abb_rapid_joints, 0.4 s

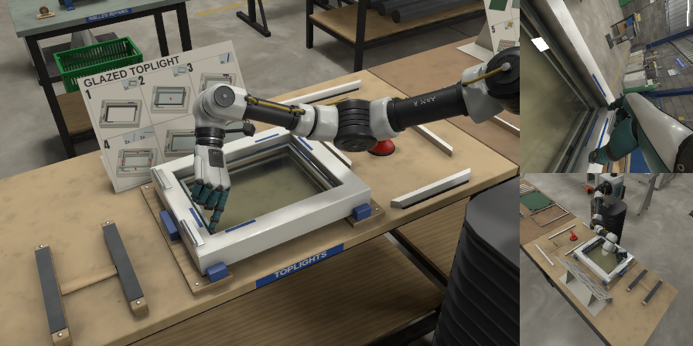R joints 43 44 68 79 -96 -104, 553 -458 974, 48 0 -88, 1 100 1, 59, tips 16 -3 125, 15 98 126, 6 44 67, -10 42 59, -22 40 53. Torso joints 361. Base. Camera 773 335 1697, -32 -72 -61, -89 45 -6
MoveAbsJ [42.7,44.2,68.0,78.8,-95.5,-104.1], vmax, fine, tool0;
g_MoveTo 59.2;
Set_thumb [15.6,-2.9,124.8];
Set_index [14.5,98.3,125.8];
Set_middle [6.3,44.3,67.3];
Set_ring [-9.8,41.7,59.2];
Set_little [-22.0,39.8,53.3];
Set_torso [361.4];
Set_base [0.0,0.0,0.0];

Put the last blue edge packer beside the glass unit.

MoveAbsJ [48.0,38.2,70.9,67.6,-95.6,-82.6], vmax, fine, tool0;
g_MoveTo 58.8;
Set_thumb [15.5,-3.3,124.8];
Set_index [14.7,97.1,125.1];
Set_middle [6.3,43.4,74.0];
Set_ring [-9.8,40.0,65.9];
Set_little [-21.1,39.1,59.1];
Set_base [0.1,0.1,0.0];
